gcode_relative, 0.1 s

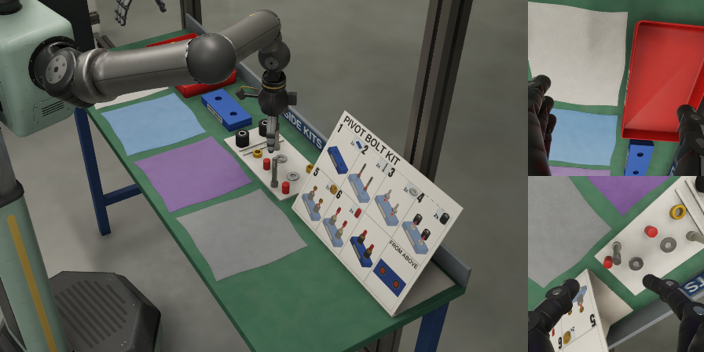R 487 -434 183, 0 0 -100, 76 65 0, 67, tips 0 -49 145, 23 102 129, 0 36 146, -23 102 129. L 597 301 221, -1 0 -100, 98 -20 -1, 126, tips 0 76 145, 23 -74 147, 0 -74 147, -23 -74 147. Base. Camera -494 -1448 1224, 52 56 -64, 73 -68 0

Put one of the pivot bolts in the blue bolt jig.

T1 G91 G1 X0.1 Y-0.5 Z-3.8 A0.0 B0.0 C-0.4 S50.1
T1 M100 (thumb) 0.0 2.4 0.4
T2 G91 G1 X-0.1 Y0.3 Z0.0
